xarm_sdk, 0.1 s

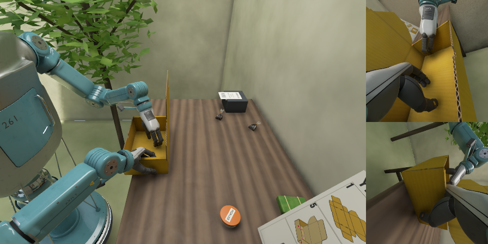R 559 -45 30, 63 4 -78, -5 100 0, 5, tips 17 39 123, 21 58 125, 4 59 124. L 528 118 17, 1 0 -100, -65 76 -1, 43, tips 14 -18 124, 21 -75 125, 4 -77 125. Base. Camera 662 -465 562, 0 80 -60, 100 1 1
right.set_servo_cartesian([559.0, -44.9, 29.6, 179.7, 38.9, -177.2])
right.set_gripper_position(41)
right.move_thumb(16.5, 39.0, 122.5)
right.move_index(20.8, 58.1, 124.8)
right.move_middle(4.3, 59.3, 124.1)
left.set_servo_cartesian([528.2, 117.9, 17.1, -179.6, 0.2, -139.6])
left.set_gripper_position(378)
left.move_thumb(14.1, -18.2, 123.6)
left.move_index(20.5, -74.8, 125.1)
left.move_middle(4.0, -76.8, 124.8)
base.move(0.0, 0.0, 0.0)

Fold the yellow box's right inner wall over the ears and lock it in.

right.set_servo_cartesian([561.5, -45.5, 26.5, 180.2, 38.7, -176.9])
right.set_gripper_position(0)
right.move_thumb(17.5, 58.0, 114.6)
right.move_index(20.7, 47.2, 120.7)
right.move_middle(4.4, 55.5, 122.1)
left.set_servo_cartesian([527.1, 118.4, 14.1, -180.2, 0.0, -139.7])
left.set_gripper_position(394)
left.move_thumb(15.4, -17.2, 124.7)
left.move_index(21.3, -75.9, 125.0)
left.move_middle(4.0, -76.8, 125.0)
base.move(-0.2, 0.0, 0.0)
